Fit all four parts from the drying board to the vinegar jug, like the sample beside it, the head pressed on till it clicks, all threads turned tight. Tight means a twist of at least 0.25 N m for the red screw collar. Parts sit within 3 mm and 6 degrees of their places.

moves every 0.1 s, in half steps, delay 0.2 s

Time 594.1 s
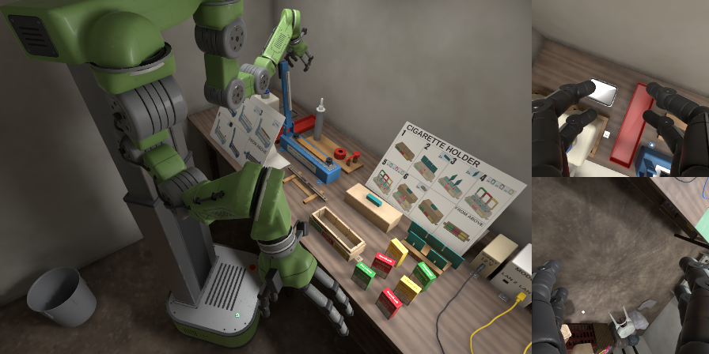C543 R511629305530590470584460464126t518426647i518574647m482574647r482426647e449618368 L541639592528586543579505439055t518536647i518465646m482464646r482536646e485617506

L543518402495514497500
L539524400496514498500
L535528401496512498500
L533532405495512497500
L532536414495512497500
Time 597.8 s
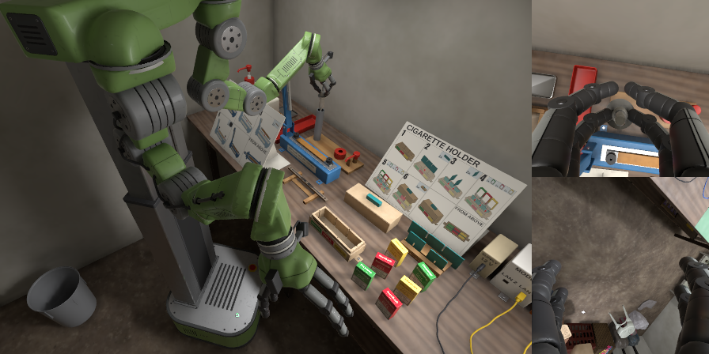C543 R511629305530590470584460464126t518426647i518574647m482574647r482426647e449618368 L561644551538586533565500424010t518513646i518487646m482484648r482516648e482622488

L493400504m500505498r500495499
L469424525497490500500
L443452547496478498500m500506498
L426478561496472498500r500494498
L421492565497474500500m500506498
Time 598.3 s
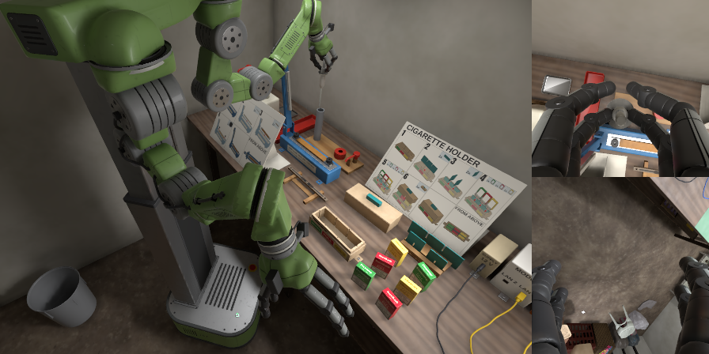C543 R511629305530591470584460464126t518426647i518574647m482574647r482426647e449618368 L555622556536587534571498429011t518514646i518487646m482484648r482516648e485612493

L417500566498476501500m500507497r500493497
L416502564498476501500
L416502562501476502500r500493497
L415502557501476502500m500508497r500492497
L412500557501478502500
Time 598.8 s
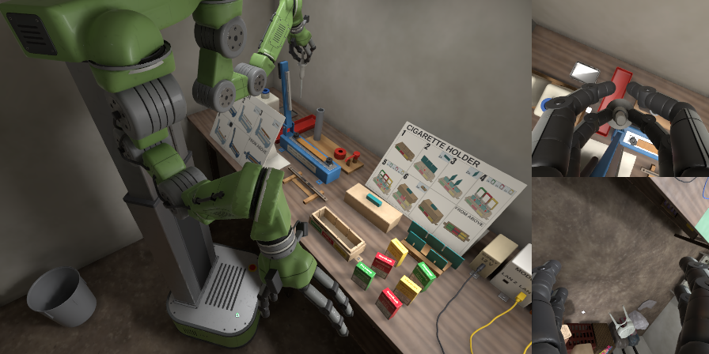C543 R511629305530591470584460464126t518426647i518574647m482574647r482426647e449618368 L533621573528587540585497447011t518514646i518487646m482485647r482515647e480612497

L411498555503480503500
L411496555503480503500m500509497r500491497
L411492555503480503500
L415488554503480503500
L421490549503482503500r500490496
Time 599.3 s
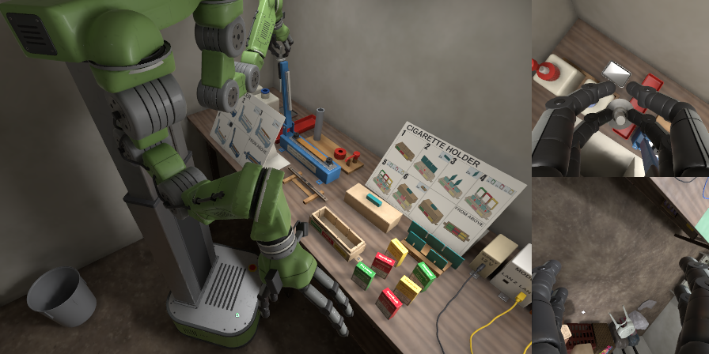C543 R511629305530591470584460464126t518426647i518574647m482574647r482426647e449618368 L510621589519587545593498464011t518514646i518487646m482485647r482515647e475611502

L440500537504486502500m500510496
L459510523503490500500
L478508511m500511496r500490496
Lr500489496
Lm500511496
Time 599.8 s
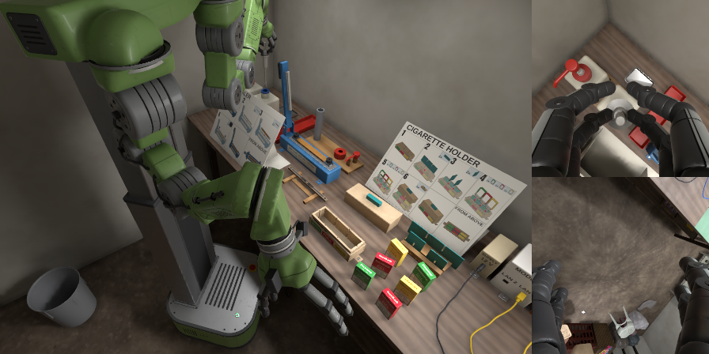C543 R511629305530590470584460464126t518426647i518574647m482574647r482426647e449618368 L496621598513587548597500475011t518514646i518487646m482485647r482515647e472611506

hold
Lm500512496r500488496
Le504518517
Le504518517
Lm500513495e503512513
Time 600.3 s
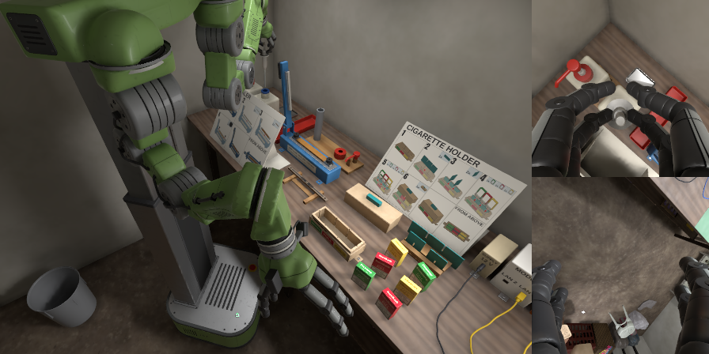C543 R511629305530590470584460464126t518426647i518574647m482574647r482426647e449618368 L496622598513587548597500475011t518514646i518487646m482485647r482515647e472612507

Lr500487495
L499512498
L500534497
L500558497m500514495r500486495
L499572498
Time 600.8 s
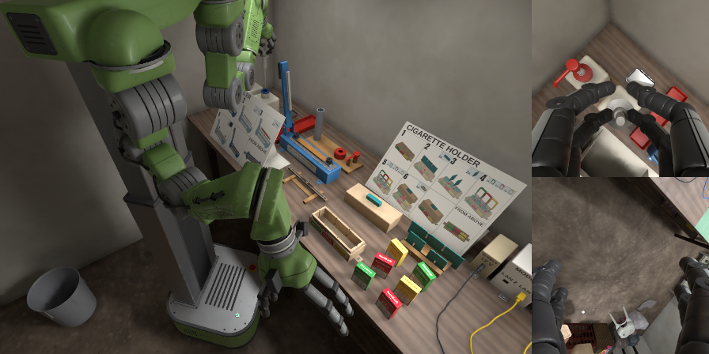C543 R511629305530590470584460464126t518426647i518574647m482574647r482426647e449618368 L496625598513587548597500475011t518514646i518487646m482485647r482515647e472614506

L497576500r500486494
L497574500
L499566498m500515494r500485494
L499552498
L499542498
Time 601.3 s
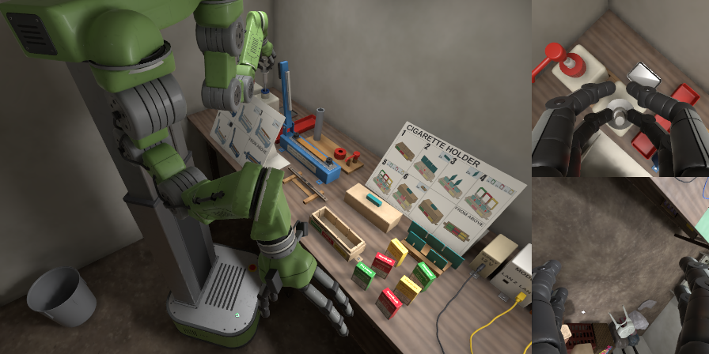C543 R511629305530590470584460464126t518426647i518574647m482574647r482426647e449618368 L496644598513587548597500475011t518514646i518487646m482485647r482515647e471624501

L499540498m500516494
L499544498r500485494e497512487
L499548498e496510485
L499548498r500484494
L499542498m500517493
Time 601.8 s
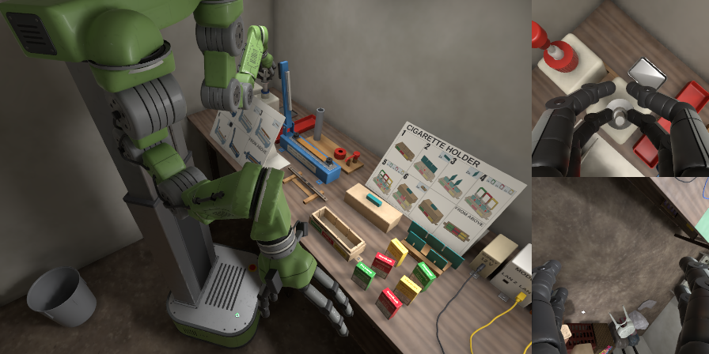C543 R511629305530590470584460464126t518426647i518574647m482574647r482426647e449618368 L496657598513587548597500475011t518514646i518487646m482485647r482515647e470628498

L499534498
L497526500r500484493
L497516500
Lm500518493r500483493
hold
